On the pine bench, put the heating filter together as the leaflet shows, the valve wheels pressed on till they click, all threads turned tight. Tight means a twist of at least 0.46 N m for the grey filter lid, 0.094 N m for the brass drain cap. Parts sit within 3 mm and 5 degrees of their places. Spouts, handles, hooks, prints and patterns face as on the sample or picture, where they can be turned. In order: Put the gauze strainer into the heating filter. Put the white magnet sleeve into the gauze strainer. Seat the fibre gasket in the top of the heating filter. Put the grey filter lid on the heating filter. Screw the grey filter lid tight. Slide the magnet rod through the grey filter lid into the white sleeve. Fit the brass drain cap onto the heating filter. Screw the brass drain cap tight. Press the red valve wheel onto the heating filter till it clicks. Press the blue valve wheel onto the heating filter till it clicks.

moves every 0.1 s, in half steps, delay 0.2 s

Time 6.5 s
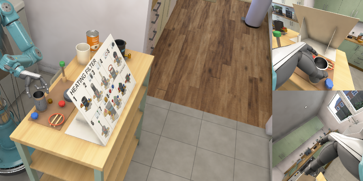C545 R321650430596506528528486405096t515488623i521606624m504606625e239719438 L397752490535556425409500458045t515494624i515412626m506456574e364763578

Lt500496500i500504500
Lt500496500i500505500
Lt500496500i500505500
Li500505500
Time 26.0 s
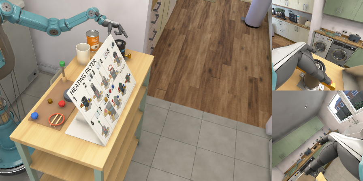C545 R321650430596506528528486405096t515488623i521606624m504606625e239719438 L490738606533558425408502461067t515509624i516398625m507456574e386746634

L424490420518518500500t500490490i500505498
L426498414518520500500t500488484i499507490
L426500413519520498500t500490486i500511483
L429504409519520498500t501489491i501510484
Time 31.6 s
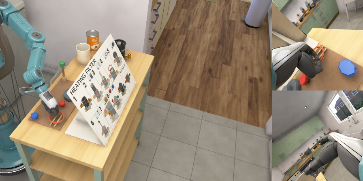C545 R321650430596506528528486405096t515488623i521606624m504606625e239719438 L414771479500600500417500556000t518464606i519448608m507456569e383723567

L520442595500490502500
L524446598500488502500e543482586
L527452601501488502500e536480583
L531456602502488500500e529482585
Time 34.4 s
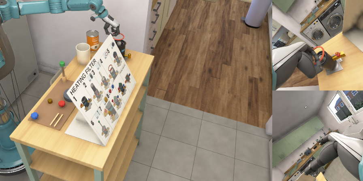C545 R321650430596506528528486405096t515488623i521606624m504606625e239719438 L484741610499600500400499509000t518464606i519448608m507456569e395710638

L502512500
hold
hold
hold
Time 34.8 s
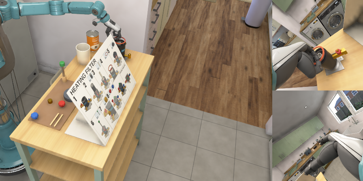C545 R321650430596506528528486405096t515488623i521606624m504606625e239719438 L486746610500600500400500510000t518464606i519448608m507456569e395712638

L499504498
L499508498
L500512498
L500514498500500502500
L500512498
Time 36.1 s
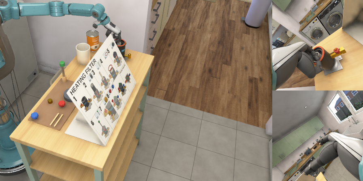C545 R321650430596506528528486405096t515488623i521606624m504606625e239719438 L486750609499600500400499510000t518464606i519447608m507456569e395713638

Lt500503500m500500504
Lt500501500i499494500m500500504
L500498500t500499500i499498500m500500503
L500490500
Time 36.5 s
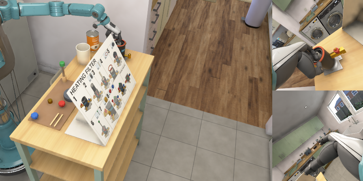C545 R321650430596506528528486405096t515488623i521606624m504606625e239719438 L486750609499600500400499510005t518468606i519440608m507456571e395713638

L500482500m500500501
L498472500
L500464500
L500466500
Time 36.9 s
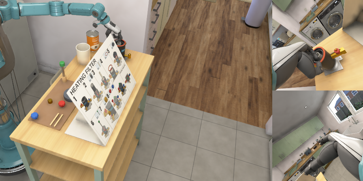C545 R321650430596506528528486405096t515488623i521606624m504606625e239719438 L485747610499600500400499510005t518467606i518439608m507457574e395712638

L500476500
hold
hold
L500500500
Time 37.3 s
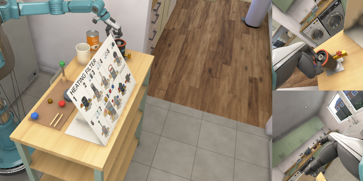C545 R321650430596506528528486405096t515488623i521606624m504606625e239719438 L485741610499600500400499509005t518467606i518439608m507457574e396710636

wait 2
B500505497
B501515491
B503526484
B504536477
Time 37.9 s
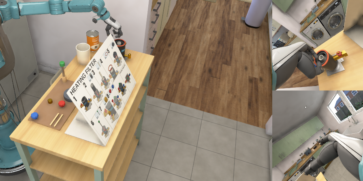C545 R320651430596505527528486405096t515488623i521606624m504606625e239719441 L486741609499600500401499510005t518467606i518439608m507457574e398710637

B505544472
B505551468
B506557464
B507562461
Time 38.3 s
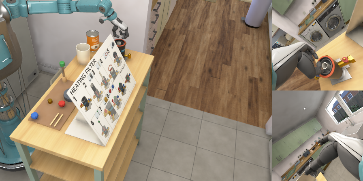C545 R321650442598506520521486403096t515488623i521606624m504606625e241719460 L500741607499600500402499517005t518467606i518439608m507457574e416710642

B508565459
B508566458
B508565458
B508563460
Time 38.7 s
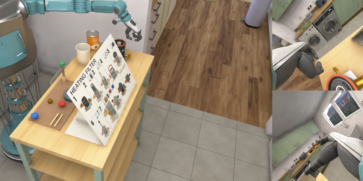C545 R325650462600506506507486401096t515488623i521606624m504606625e247719488 L525741601499600500405499531005t518467606i518439608m507457574e443710647

B507558463
B506553466
B505546471
B504538476
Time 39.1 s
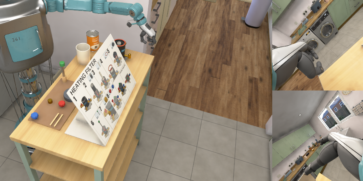C545 R330650477600506496497485401096t515488623i521606624m504606625e255719513 L543741594499600500409499541005t518467606i518439608m507457574e468710648

B503528482
B502518488
B500508495
hold
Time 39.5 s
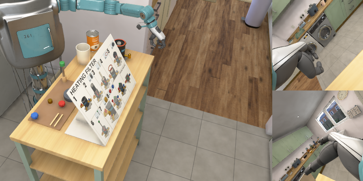C545 R333650486599506489490485402096t515488623i521606624m504606625e261719525 L554741589499600500412499547005t518467606i518439608m507457574e481710647

hold
hold
hold
hold
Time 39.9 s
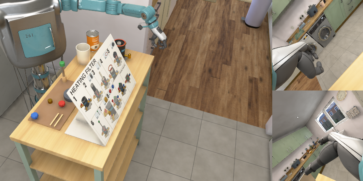C545 R333650486599506489489486402096t515488623i521606624m504606625e260719525 L554741588499600500412499547005t518467606i518439608m507457574e481710648

hold
hold
hold
hold
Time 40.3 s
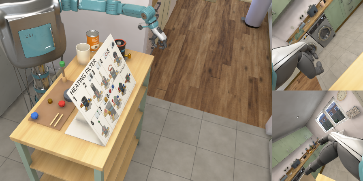C545 R333650486599506489489486402096t515488623i521606624m504606625e261719525 L554741588499600500412499547005t518467606i518439608m507457574e482710648

Lt500500501i500500501
Lt500505506i498493509
Lt500519516i497477516
Lt501535517i496463514
Lt498537510i499466506
Lt498526502i501482500
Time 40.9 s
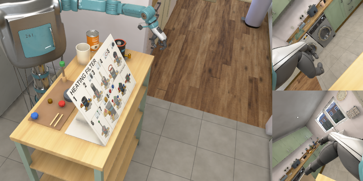C545 R333650486599506489489486402096t515488623i521606624m504606625e261719525 L554741588499600500412499547024t518479618i515423622m507456574e482710648

Lt498512498i502492498
Lt499505499i501497499
hold
hold
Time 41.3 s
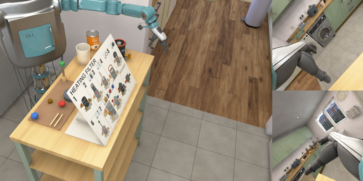C545 R333650486599506489489486402096t515488623i521606624m504606625e261719525 L554741588499600500412499547069t516510624i515396624m507456574e482710648

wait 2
L498484500500504500500
L496462501500508500500t500493502i500509502
L492432500500512500500t500487502i500514502
L487410501500516500500t500484501i500517501
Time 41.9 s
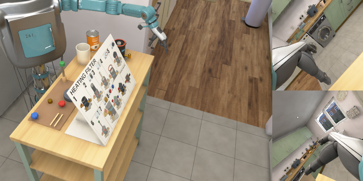C545 R333650486599506489489486402096t515488623i521606624m504606625e261719525 L554737588499600500413499550070t515511623i515396624m507456574e482708647

L479398503500520500500
L468394503500522500500t500492499i500504500
L456396502500522500500t500497500i500502500
L444402501500522500500t500498500
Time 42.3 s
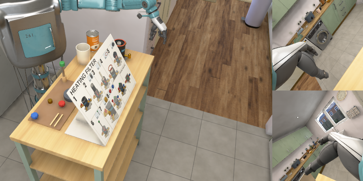C545 R333650486599506489489486402096t515488623i521606624m504606625e261719525 L549717589499600500421500561045t516495624i515413625m507456574e481699645

L432412500500522500500
L424420498500522500500
L415432494502522500500e496478516
L406442488501522502500
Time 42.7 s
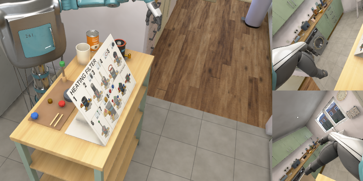C545 R333650486599506489489486402096t515488623i521606624m504606625e261719525 L538700589500600500431500572043t516493624i515414625m507456574e480693647

L399456484500522502500
L394468479500522502500
L393480473500522502500
L393490466500522502500
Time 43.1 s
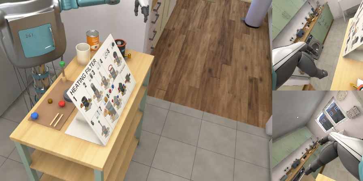C545 R333650486599506489489486402096t515488623i521606624m504606625e261719525 L514687586500600500445500583043t516493624i515414625m507456574e480691649

L394500460500522502500e500502490
L395508457500522502500e499494496
L397514451500522502500e498496489
L400520447501522502500e498500475
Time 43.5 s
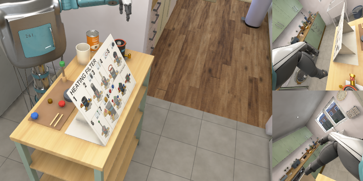C545 R333650486599506489489486402096t515488623i521606624m504606625e261719525 L492686578501600500459500591043t516493624i515414625m507456574e480691648

L403528442501524502500
L408532439500522502500
L412534436500522502500
L417538435500522502500
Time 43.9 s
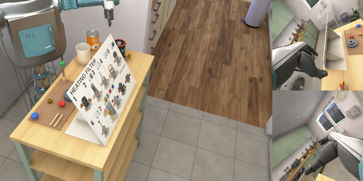C545 R333650486599506489489486402096t515488623i521606624m504606625e261719525 L473691568501600501473499596043t516493624i515414625m507456574e479692641

L420544431500522502500
L426548429500522502500
L433552426498522500500
L438558425498522500500e482524444
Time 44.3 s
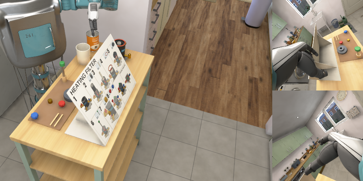C545 R333650486599506489489486402096t515488623i521606624m504606625e261719525 L454700552500600501491499600043t516493624i515414625m507456574e477695628

L443566427500522500500e480530446
L452570427500522502500e477540443
L459576429498522501500
L467582432498522500500
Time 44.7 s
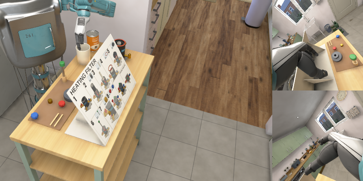C545 R333650486599506488489486402096t515488623i521606624m504606625e261719525 L441714537500600501507499600043t516493624i515414625m507456574e472702616

L474588438498522500500
L478594445500522500500
L483598453500522500500
L488598462498522500500
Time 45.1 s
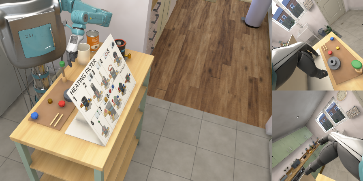C545 R333650486599506489489486402096t515488623i521606624m504606625e260719525 L435730525500600501521499598043t516493624i515414625m507456574e467712607

L494590474498518500500
L496578483498514500500
L498562489500512500500
L499546496500510500500
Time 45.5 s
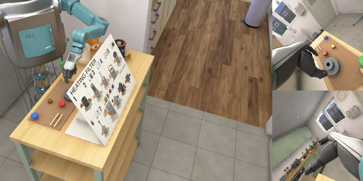C545 R333650486599506489489486402096t515488623i521606624m504606625e260719525 L433752517500600500537500593043t516493624i515414625m507456574e463722605

L499530498
L500518500500504500500e501502504
L500508500
hold
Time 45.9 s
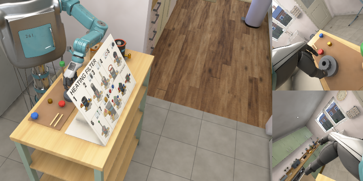C545 R333650486599506489489486402096t515488623i521606624m504606625e261719525 L433759516500600500542500591043t516493624i515414625m507456574e462725605

hold
L500500500
L500502500
L499512496
L498526489
